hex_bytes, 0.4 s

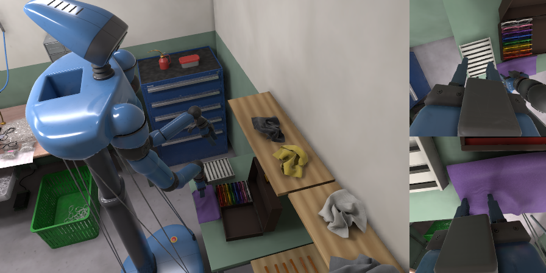R -159 1448 1157, 0 100 0, 30 0 -95, 44. L -59 1212 1344, 41 91 -9, -20 0 -98, 44. Base. Camera 1463, -6 66 75, 100 9 0

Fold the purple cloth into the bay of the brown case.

8088C865F80B80C86E7D880080080080080080087F800800800
